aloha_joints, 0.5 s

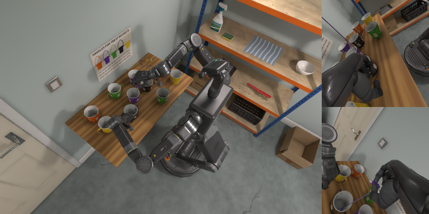R joints 124 2 -91 94 72 -58 67, 423 206 1201, 24 19 -95, 73 61 31, 0, tips 18 36 106, 19 54 108, 6 45 62, -10 43 56, -22 42 51. L joints 33 74 -24 101 112 -84 -60, 370 360 963, -5 -1 -100, -17 99 0, 12, tips 17 -28 106, 17 -66 108, 7 -43 74, -10 -40 66, -21 -39 60. Torso joints 305. Base. Camera -79 730 2143, 26 -45 -85, -80 -60 7
[0.577, 1.292, -0.427, 1.765, 1.949, -1.474, -1.050, 0.12, 0.017, -0.028, 0.106, 0.017, -0.066, 0.108, 0.007, -0.043, 0.074, -0.010, -0.040, 0.066, -0.021, -0.039, 0.060, 2.157, 0.032, -1.595, 1.641, 1.265, -1.007, 1.172, 0.00, 0.018, 0.036, 0.106, 0.019, 0.054, 0.108, 0.006, 0.045, 0.062, -0.010, 0.043, 0.056, -0.022, 0.042, 0.051, 0.305, 0.000, 0.000, 0.000]

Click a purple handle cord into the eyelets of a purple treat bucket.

[0.576, 1.293, -0.426, 1.765, 1.950, -1.474, -1.051, 0.12, 0.017, -0.028, 0.106, 0.017, -0.067, 0.108, 0.007, -0.044, 0.074, -0.010, -0.040, 0.066, -0.021, -0.039, 0.060, 2.193, 0.002, -1.567, 1.534, 1.348, -1.008, 1.076, 0.00, 0.020, 0.048, 0.101, 0.022, 0.039, 0.096, 0.006, 0.045, 0.062, -0.010, 0.043, 0.056, -0.022, 0.042, 0.051, 0.304, 0.000, 0.000, 0.000]
